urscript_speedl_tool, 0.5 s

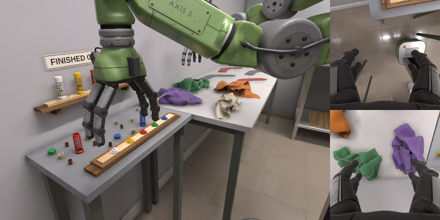R 158 176 1186, 0 100 0, -58 0 -81, 120, tips 18 -68 147, 18 68 147, -18 68 147, -18 -68 147. L -83 176 360, 0 100 0, 68 0 74, 120, tips 18 68 147, 18 -68 147, -18 -68 147, -18 68 147. Base. Camera 1191, 0 38 92, 100 1 0

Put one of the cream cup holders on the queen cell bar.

speedl(in_tool([0.000, 0.000, 0.000, 0.00, 0.00, 0.00]), a=5) # right
rq_move(80) # right
set_thumb([0.000, 0.017, 0.000]) # right
set_index([0.000, -0.034, 0.000]) # right
set_middle([0.000, -0.034, 0.000]) # right
set_ring([0.000, 0.034, 0.000]) # right
speedl(in_tool([0.000, 0.000, 0.002, 0.00, 0.00, 1.83]), a=5) # left
rq_move(79) # left
set_thumb([0.000, -0.015, 0.001]) # left
set_index([0.000, 0.031, 0.001]) # left
set_middle([0.000, 0.031, 0.001]) # left
set_ring([0.000, -0.031, 0.001]) # left
set_base([0.000, 0.000, 0.000])
